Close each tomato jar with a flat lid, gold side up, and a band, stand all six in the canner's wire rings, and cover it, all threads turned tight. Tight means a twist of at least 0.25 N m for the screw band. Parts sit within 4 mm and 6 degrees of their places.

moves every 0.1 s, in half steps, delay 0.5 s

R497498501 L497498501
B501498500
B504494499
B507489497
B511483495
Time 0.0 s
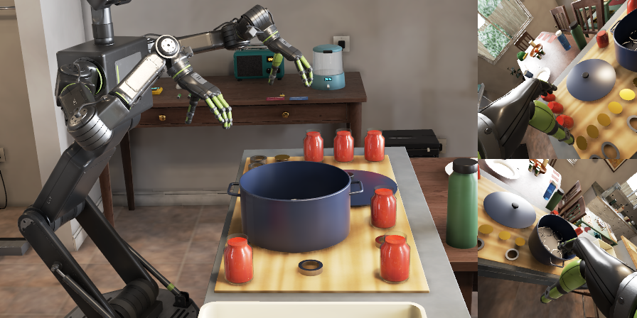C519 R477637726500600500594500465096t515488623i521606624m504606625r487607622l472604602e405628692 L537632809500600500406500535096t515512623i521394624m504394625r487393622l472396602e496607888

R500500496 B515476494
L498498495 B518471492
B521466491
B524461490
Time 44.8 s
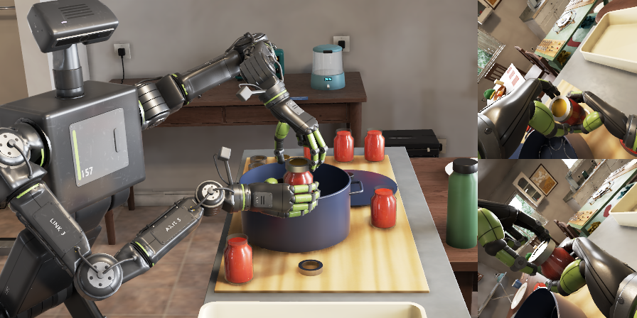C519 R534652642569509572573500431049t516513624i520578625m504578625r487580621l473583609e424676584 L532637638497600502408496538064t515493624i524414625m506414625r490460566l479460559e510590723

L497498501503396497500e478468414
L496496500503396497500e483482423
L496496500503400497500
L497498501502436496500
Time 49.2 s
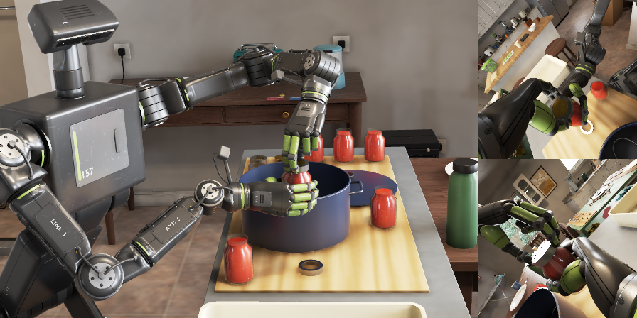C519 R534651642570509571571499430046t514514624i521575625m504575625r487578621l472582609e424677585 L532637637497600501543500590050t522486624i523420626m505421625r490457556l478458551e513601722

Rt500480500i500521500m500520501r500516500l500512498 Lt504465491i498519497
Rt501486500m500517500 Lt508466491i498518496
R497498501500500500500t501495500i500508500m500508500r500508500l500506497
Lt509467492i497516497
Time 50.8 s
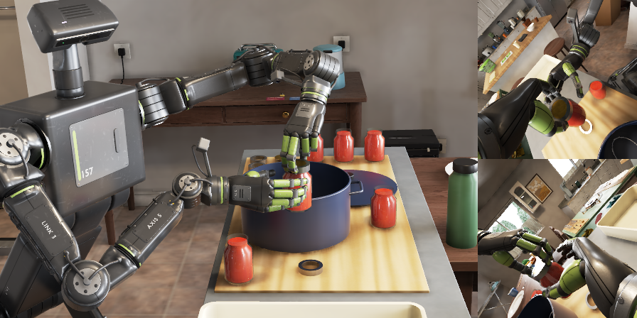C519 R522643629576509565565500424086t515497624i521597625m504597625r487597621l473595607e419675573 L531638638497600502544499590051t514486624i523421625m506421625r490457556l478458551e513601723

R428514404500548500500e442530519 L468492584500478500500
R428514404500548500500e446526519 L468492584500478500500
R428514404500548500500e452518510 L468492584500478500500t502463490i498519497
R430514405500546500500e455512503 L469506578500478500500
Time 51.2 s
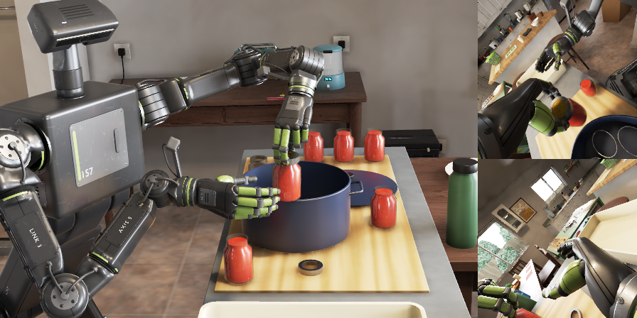C519 R509641610591509541542500409086t515497624i521597625m504597625r487597621l473595607e408681571 L526637654497600502533499594051t516486625i524421625m506421625r490457556l478458551e505605739

R430514403500546500500e458508502 L474528565500478500500
R430514403500544500500e460506498 L482552542502480501500
R432514404501542498500e460502492 L490574518502482501500
R434516405500540500500e462498488 L497584501500486500500
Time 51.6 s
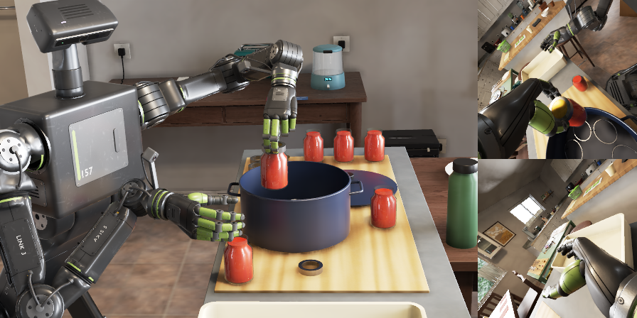C519 R494644588599509509509500400086t515497624i521597625m504597625r487597621l473595607e395686572 L519637672497600500517500599051t516486625i524421625m506421625r490457556l478458551e491613755

R437514408500536500500e461494485 L499584497500490500500
R448512423500528500500e467494486 L499572497e477512508
R462508442500520500500 L498554499e484510506
R475504466500512500500 L498532499
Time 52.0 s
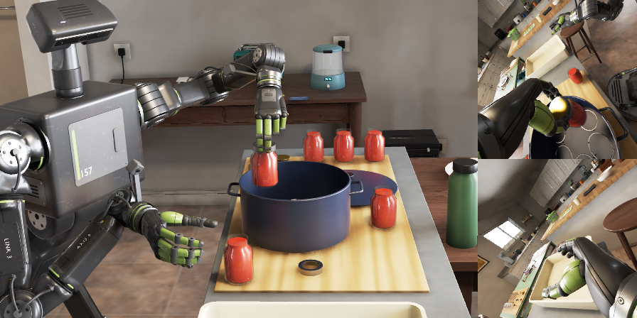C519 R480647566597509477477500403086t515497624i521597625m504597625r487597621l473595607e385687572 L514643687497600500500500600051t515486625i524421625m506421625r490457556l478458551e476624764

R489500485
hold
hold
hold
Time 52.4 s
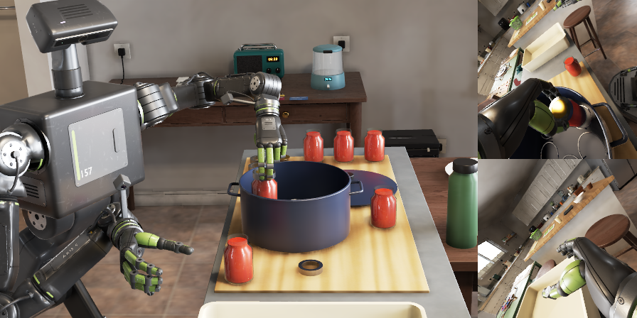C519 R467651547588509453453500412086t515497624i521597625m504597625r487597621l473595607e376686568 L514662687497600500492500600051t515486625i524421625m506421625r490457556l478458551e469627767

hold
hold
L499494497
L502494496
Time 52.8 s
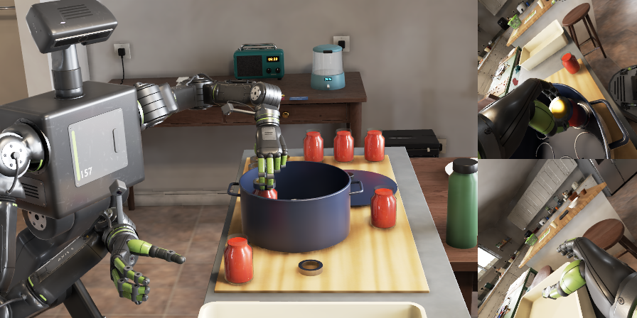C519 R464651542585509449449500414086t515497624i521597625m504597625r487597621l473595607e374686567 L514667687497600500493500600051t515486625i524421625m506421625r490457556l478458551e468627767

R499500497
hold
Lt502463489i498519496m501517495
hold
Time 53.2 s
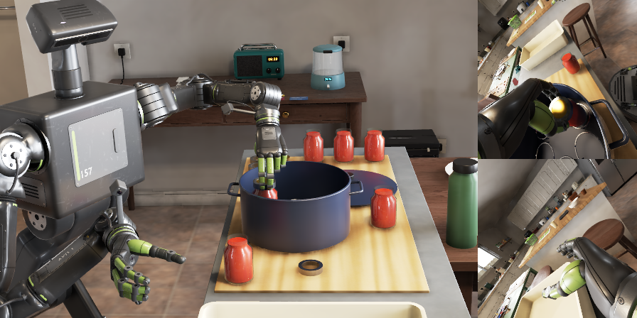C519 R464651542585509449449500414086t515497624i521597625m504597625r487597621l473595607e375686567 L514666687497600500493500600051t515486625i524421625m506421625r490457556l478458551e468627767

hold
hold
L496496498
L494508498
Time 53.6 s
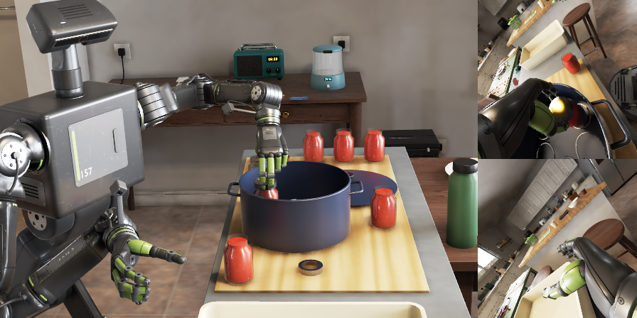C519 R464651542585509449449500414086t515497624i521597625m504597625r487597621l473595607e375686567 L514666687497600500493500600051t515486625i524421625m506421625r490457556l478458551e469627767

L493520495
L494528498
L496528498
L498530499
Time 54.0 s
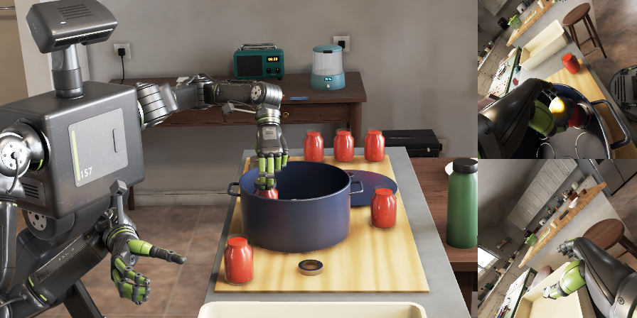C519 R464651542585509449449500414086t515497624i521597625m504597625r487597621l473595607e375686567 L514666687497600500493500600051t514486624i524421625m507421625r490457556l478458551e469627767

L499528497
L499522497
L498514499t504463490e498508499
L498504499e495508502
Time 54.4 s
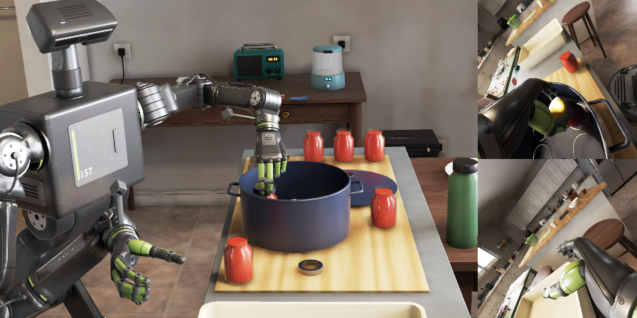C519 R464651542585509449449500414086t515497624i521597625m504597625r487597621l473595607e375686567 L513671686497600500493500600051t514486624i524421625m507421625r490457556l478458551e468627767

hold
hold
hold
Lt502481497i498509499m500509498
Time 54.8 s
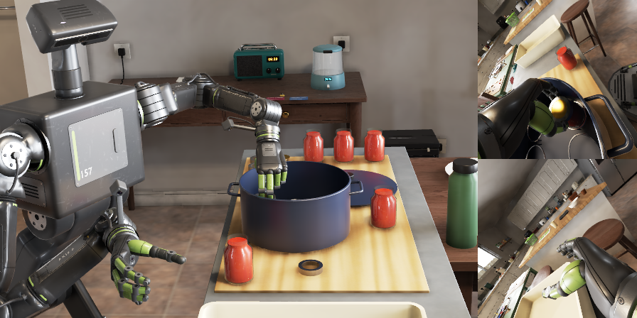C519 R464651542585509449449500414086t515497624i521597625m504597625r487597621l473595607e375686567 L513678686497600500493500600051t514486624i524421625m507421625r490457556l478458551e468626767

Lt499500500i500501500m500501500
Lt500502500i500498500m500498500
Lt500504500i500496500m500496500
Lt501510499i500490500m500490500r500501502l500501501
Lt501508500i500491500m500490500r500504504l501503503
Lt501503500i500496500m500497500r500501505l501502505
